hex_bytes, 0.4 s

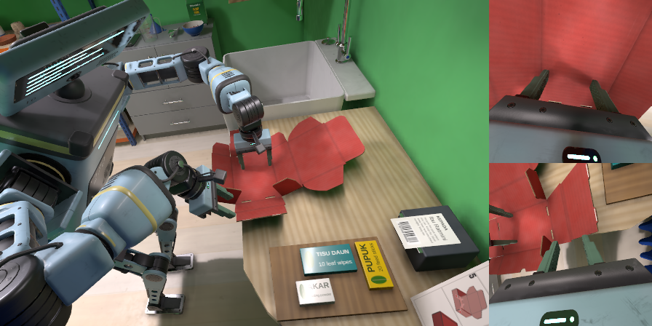R -119 565 431, 47 86 18, 11 14 -98, 44. L -50 645 654, 0 100 -1, -100 0 -7, 79. Base. Camera 1460, -10 69 71, 99 14 0

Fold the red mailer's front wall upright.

95E7288416578098099997E680087280480F7A646C800800800
